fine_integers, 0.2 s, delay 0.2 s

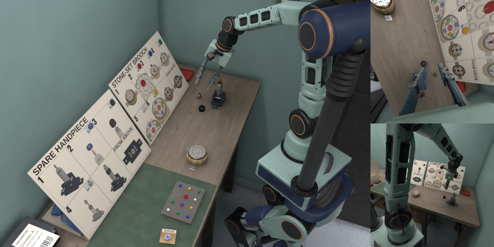R 489 69 1000, 25 26 -93, 84 42 35, 39. Camera -383 925 1914, 55 -47 -69, -66 -76 0
48918,6857,99962,15586,25733,5525,3941

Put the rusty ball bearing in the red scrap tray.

48426,1879,101719,24420,18660,10083,3485
